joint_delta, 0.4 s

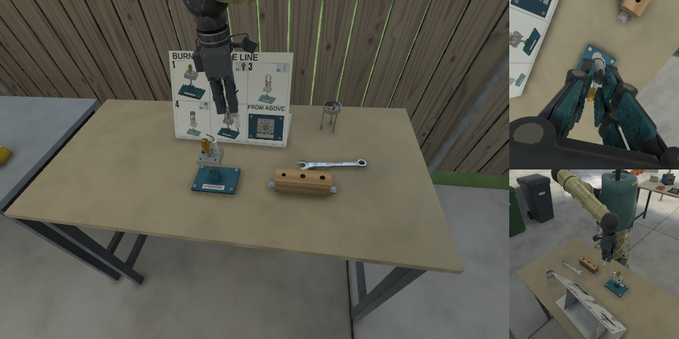R joints 127 12 55 83 -49 -74 -20, 794 60 272, -1 0 -100, -96 29 1, 12. Torso joints 622. Base. Camera 279 147 626, 63 -17 -76, -34 -94 -8

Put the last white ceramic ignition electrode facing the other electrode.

R496400486366564471690488 T499 B500500500
